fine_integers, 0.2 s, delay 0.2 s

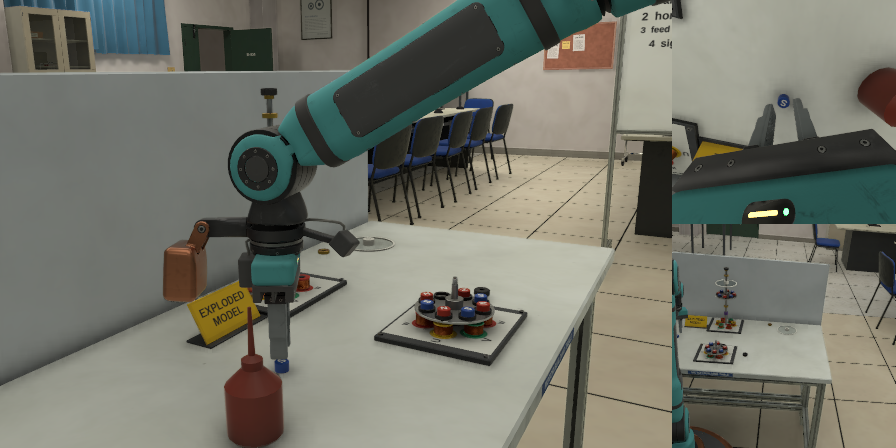R 598 136 37, 0 0 -100, -53 85 0, 26. Camera 152 695 358, 53 -82 -23, -84 -54 -2
59799,13585,3699,-8631,30164,0,2592

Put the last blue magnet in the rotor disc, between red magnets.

59752,13652,1984,-8628,30166,4,2592
